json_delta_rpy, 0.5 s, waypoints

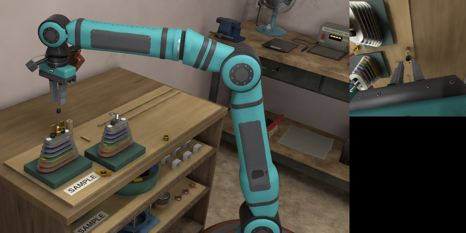R 641 429 167, 0 0 -100, 98 17 0, 21. Camera -362 1136 772, 53 -71 -47, -76 -64 10

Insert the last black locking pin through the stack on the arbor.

{"arm": {"position": {"x": 1.0, "y": -0.2, "z": -31.4}}}
